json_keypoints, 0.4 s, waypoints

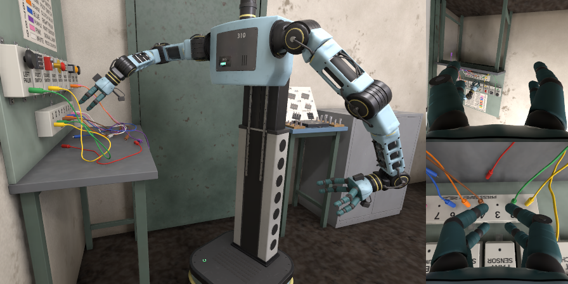R 509 -442 1005, 66 -30 -69, 42 91 1, 25, tips 19 -21 131, 19 21 131, -19 21 131, -19 -21 131. L 3 365 724, 64 -67 -39, 68 72 -12, 112, tips 19 66 131, 19 -66 131, -19 -66 131, -19 66 131. Base. Camera 844 626 1101, -69 -69 -24, -71 70 2
{"right": {"points": [430.2, -406.7, 1088.1, 499.3, -462.9, 1004.5, 518.3, -421.9, 1005.0], "thumb": [18.8, -20.8, 131.0], "index": [18.6, 20.6, 130.7], "middle": [-18.6, 21.3, 131.0], "ring": [-18.6, -21.1, 130.9]}, "left": {"points": [-73.7, 444.6, 770.8, 47.5, 412.4, 716.0, -42.0, 317.2, 732.3], "thumb": [18.6, 66.0, 131.1], "index": [18.6, -66.1, 131.0], "middle": [-18.6, -66.1, 131.0], "ring": [-18.6, 66.1, 131.1]}, "base": [0.0, 0.0, 0.000]}

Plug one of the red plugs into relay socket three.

{"right": {"points": [442.1, -398.9, 993.5, 501.7, -465.5, 910.2, 526.9, -428.0, 910.5], "thumb": [19.1, -21.1, 130.9], "index": [18.6, 20.7, 130.7], "middle": [-18.6, 20.9, 130.4], "ring": [-18.6, -20.8, 130.5]}, "left": {"points": [-73.8, 444.7, 770.8, 47.4, 412.5, 716.0, -42.1, 317.3, 732.2], "thumb": [18.6, 66.1, 131.0], "ring": [-18.6, 66.1, 131.0]}, "base": [0.1, -0.1, 0.000]}
